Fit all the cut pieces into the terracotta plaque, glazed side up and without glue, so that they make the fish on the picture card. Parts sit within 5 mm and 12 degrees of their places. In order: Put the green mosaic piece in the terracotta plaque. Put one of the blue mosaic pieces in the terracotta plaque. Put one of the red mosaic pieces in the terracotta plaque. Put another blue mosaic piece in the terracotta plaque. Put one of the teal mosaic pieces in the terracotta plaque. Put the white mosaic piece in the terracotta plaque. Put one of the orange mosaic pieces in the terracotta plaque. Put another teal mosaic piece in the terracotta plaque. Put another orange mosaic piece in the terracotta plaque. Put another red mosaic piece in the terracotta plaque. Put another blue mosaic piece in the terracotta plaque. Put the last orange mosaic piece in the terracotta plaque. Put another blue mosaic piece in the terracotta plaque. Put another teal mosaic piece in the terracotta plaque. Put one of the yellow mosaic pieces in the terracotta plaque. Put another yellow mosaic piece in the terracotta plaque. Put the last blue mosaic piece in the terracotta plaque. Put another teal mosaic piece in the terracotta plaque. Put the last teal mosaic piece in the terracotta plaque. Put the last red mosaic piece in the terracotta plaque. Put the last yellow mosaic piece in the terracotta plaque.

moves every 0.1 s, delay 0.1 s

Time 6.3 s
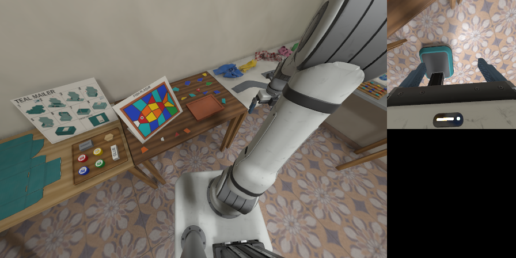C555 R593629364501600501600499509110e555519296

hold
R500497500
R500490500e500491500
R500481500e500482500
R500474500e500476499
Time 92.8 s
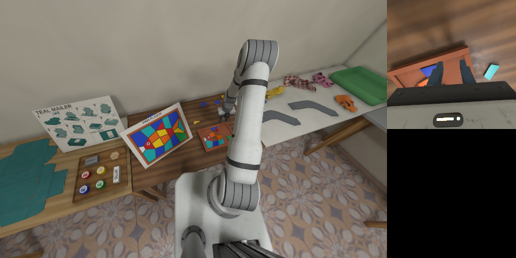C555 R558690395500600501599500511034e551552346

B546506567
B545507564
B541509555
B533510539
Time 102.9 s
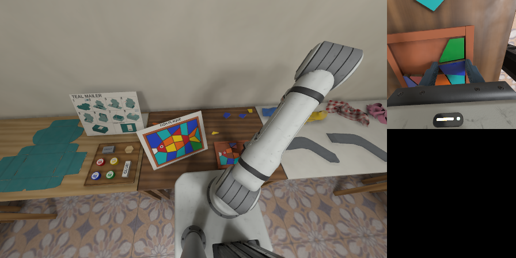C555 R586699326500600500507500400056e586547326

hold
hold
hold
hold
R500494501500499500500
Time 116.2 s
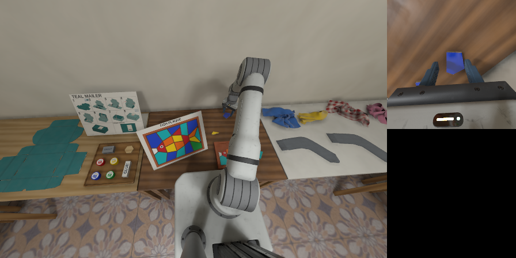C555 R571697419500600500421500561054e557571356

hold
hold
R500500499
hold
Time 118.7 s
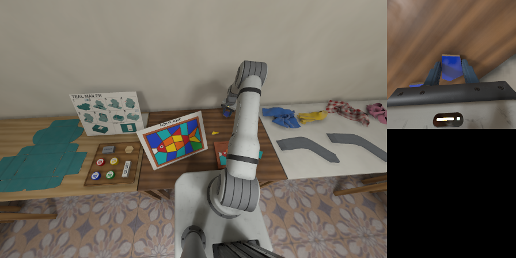C555 R571698420500600501422500562043e557570356

R493483476500522500500
R490490465500532500500
R488496457500538500500
R486499453499542501500
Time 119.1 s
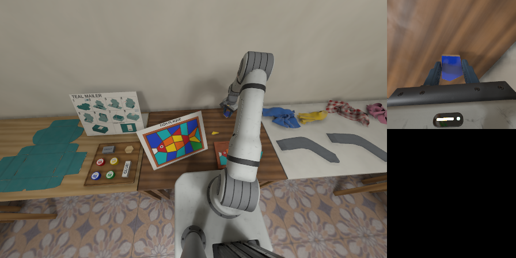C555 R568692409500600501447499585043e555559350

R486500452499543501500
R487499453499543500500
R487500452500543500500
R486500453500543500500
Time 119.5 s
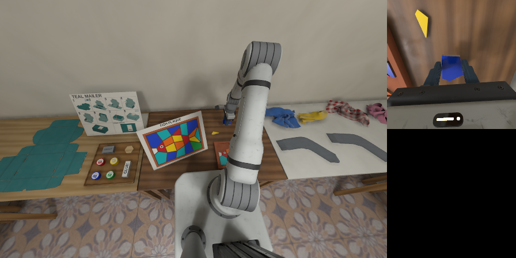C555 R563692392500600501497499600043e554553346

R486500452499543500500
R487499453499543500500
R487499453499543500500
R486499453500543501500
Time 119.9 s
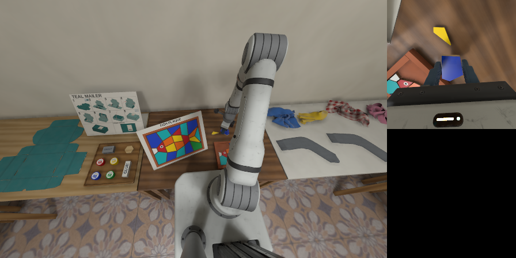C555 R557692373500600501554499584043e552546341

R486501454500542501500
R489504459499537500500
R491507467499530500500
R494507478499520500500
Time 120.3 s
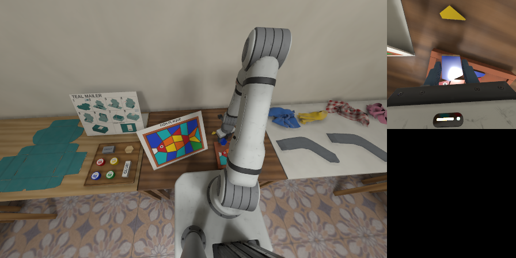C555 R552693353500600501593500536043e549543338

R496506487500512500500
R498503494500506500500
hold
hold
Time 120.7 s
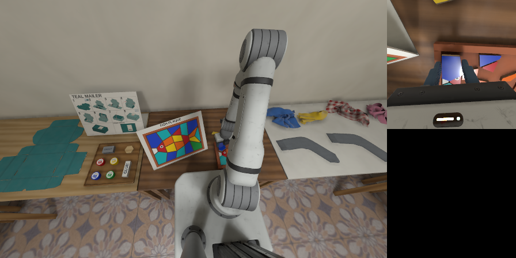C555 R550695348500600501598499521043e549544339

hold
R500501500
R500503499
R500505499500499501500
R500506500
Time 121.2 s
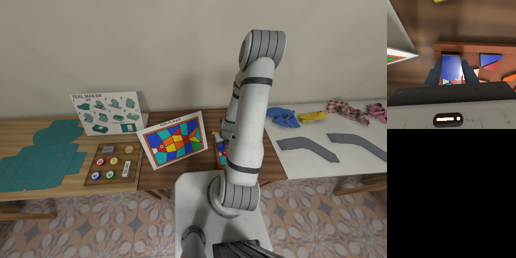C555 R550696348500600500598500521043e549545340

R500506500
R500506500
R500505500
R500505500500500500510
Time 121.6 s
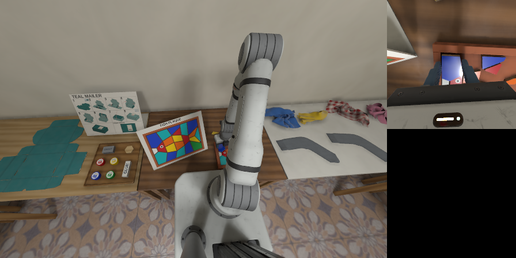C555 R550699348500600501598500522043e549547342

R500503500500500500506
hold
hold
hold
hold
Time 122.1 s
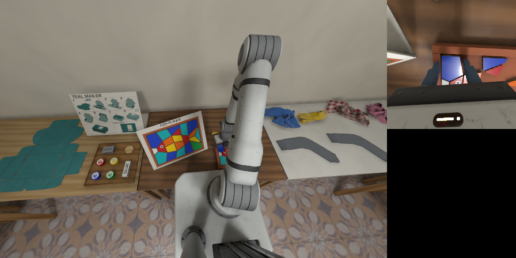C555 R550700348500600501598500522049e549548343

R500494501
R500488503
R499485509
R497486516
R495490527
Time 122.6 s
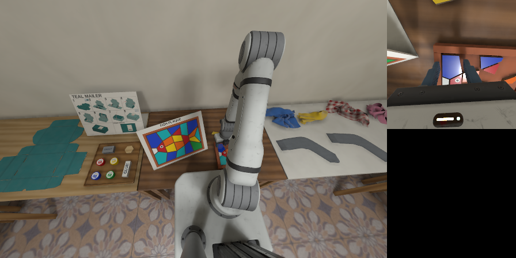C555 R550695351500600501598500522049e548544339

R492495540500499501500
R489499551
R487500560500498500500
R484499563
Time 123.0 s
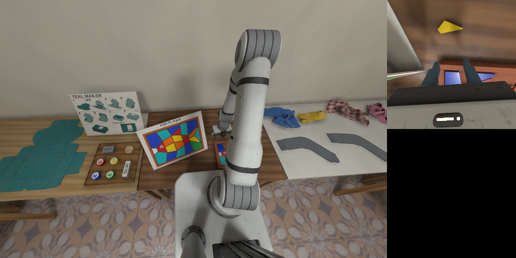C555 R547693365499600501597500523049e545545340

R481499562501499500500
R476499561501499500500
R472500558501498500500
R467500556
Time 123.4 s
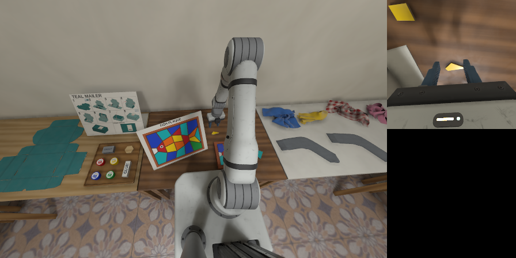C555 R539693390500600501597500524049e539551347

R461500551501499500500
R455499546501499500500
R449500541
R449502533500499500500
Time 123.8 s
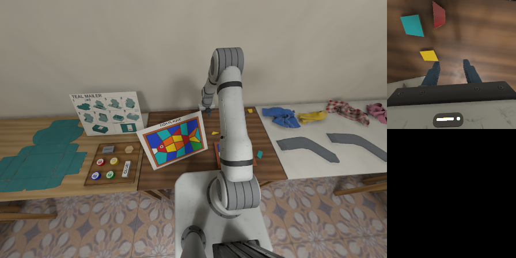C555 R524693410500600501597500526049e530561353

R455507524500499500500
R465510516
R477509509
R487506504
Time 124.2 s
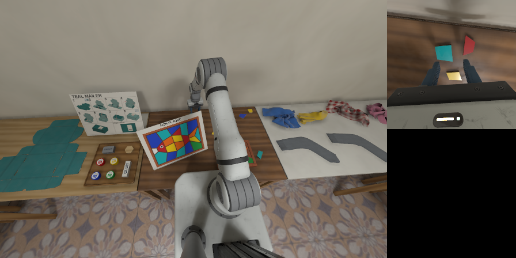C555 R506695421500600501596499527049e519571356

hold
R498501500
hold
R500500500500499500500
hold
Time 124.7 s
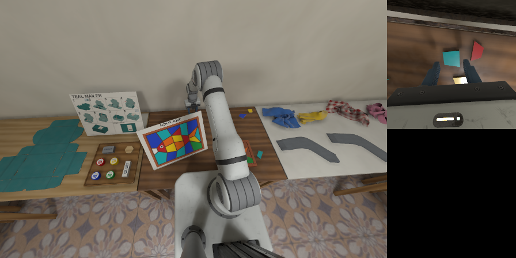C555 R502697422500600501596500527049e517573357

hold
R500507500
R500514501
R500518501
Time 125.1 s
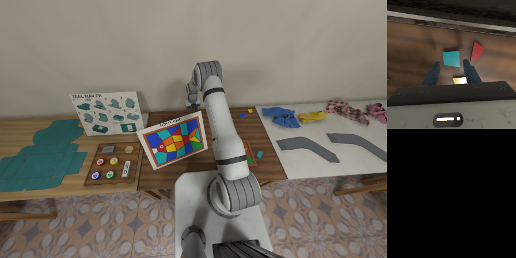C555 R502699423500600501596500528049e517575358

R500516501
R500510500
R500505499500500500486
R500502499
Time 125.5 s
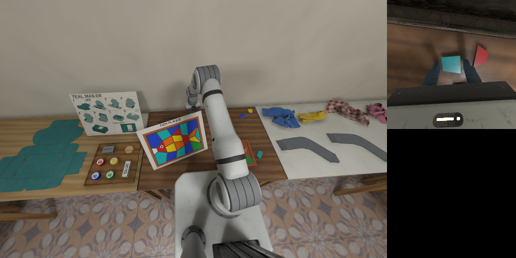C555 R502704423500600501596500528049e517579359

hold
hold
hold
hold
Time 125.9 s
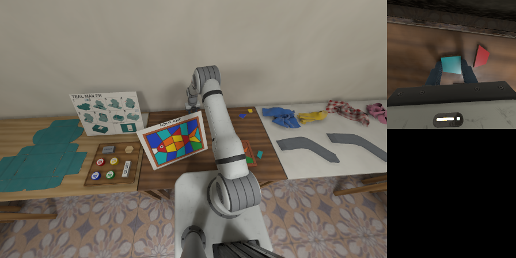C555 R502705423500600501596500528039e517579359

R501499499501500500495
hold
R500499500500500500500
hold
R500500500
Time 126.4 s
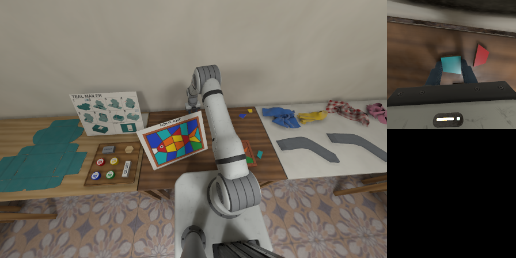C555 R502704423500600501596499528039e517579359

R500496499
R500487499
R501479499500501500500
R503475498500503500500
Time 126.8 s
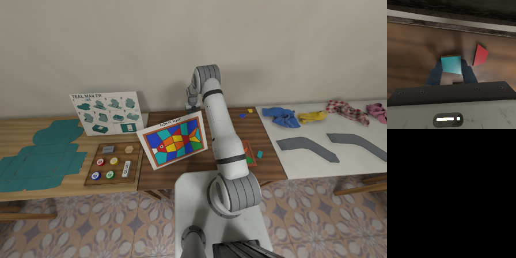C555 R502702422500600501596500528039e517575358

R510476495500509500500
R518480490500518500500
R529486484500529500500
R538493478500539500500
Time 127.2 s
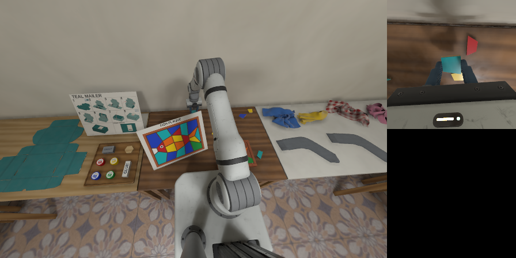C555 R507693420500600502599500511039e521566354

R543498474500544501500
R544500472500546501500
R543500471499546500500
R541500470499546500500
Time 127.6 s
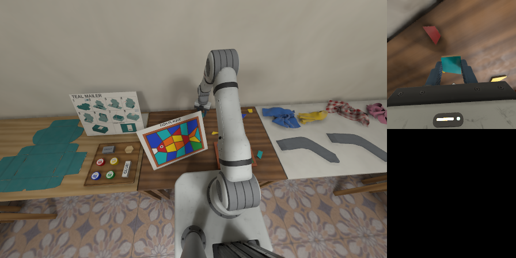C555 R522692411499600502591501458039e529560352

R539499469499546500500
R538499468500546500500
R536500466500546500500
R534500464499546500500
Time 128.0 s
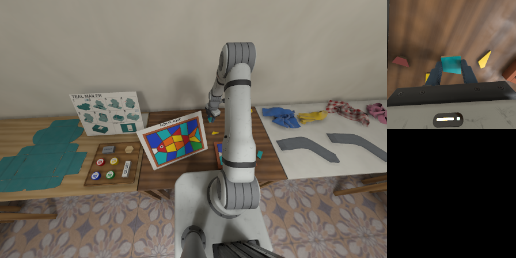C555 R538692399500600501547501412039e538554348

R531500462499546500500
R528499461499546499500
R525500458500546499500
R522500455500546500500
